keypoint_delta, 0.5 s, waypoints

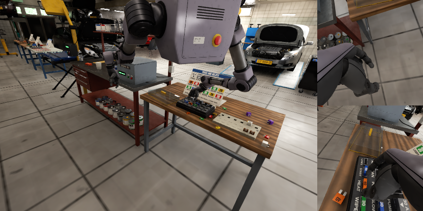R 309 534 1175, -27 94 -21, -49 6 87, 21, tips 12 19 124, 22 67 125, 5 43 74, -11 40 66, -27 37 60. L -343 414 1127, -11 82 -57, -37 -56 -74, 24, tips 15 -20 124, 23 -73 125, 5 -44 74, -11 -40 66, -27 -38 59. Base. Camera 631, 2 46 89, 100 -4 0

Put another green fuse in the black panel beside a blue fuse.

R465488439592508526611513543t503500500i501507500m500500501r500500500l500501500 L500500500498497496501503503t500500500i500500500m500500501r500500500l500500499 B500500500
